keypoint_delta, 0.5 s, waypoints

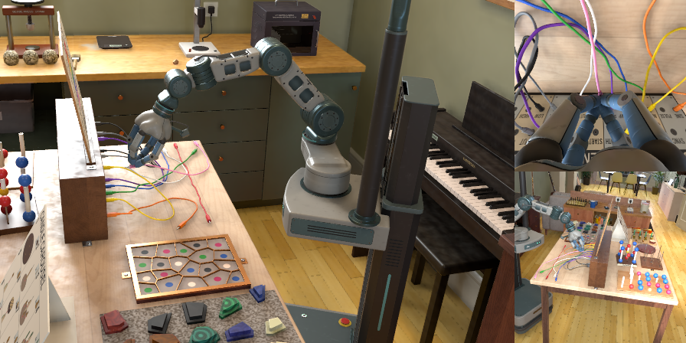R -305 818 1635, -45 88 -16, -37 -34 -86, 0, tips 0 -10 160, 13 0 159, 0 8 158, -10 0 159. Base. Camera 925, 3 45 89, 100 -7 0

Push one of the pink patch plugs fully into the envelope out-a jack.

R433524486498499505497499506t500527482i463500473m500466474r538500472 B500500500
